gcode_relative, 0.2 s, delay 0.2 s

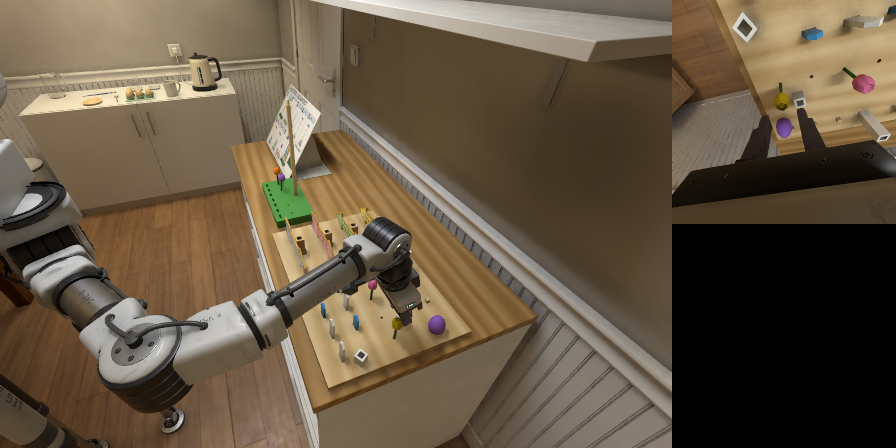R 842 -244 937, 27 0 -96, 0 100 0, 37. Base. Camera 561 -578 1498, 29 73 -62, 93 -37 1

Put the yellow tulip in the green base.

G91 G1 X-0.6 Y-0.2 Z-16.7
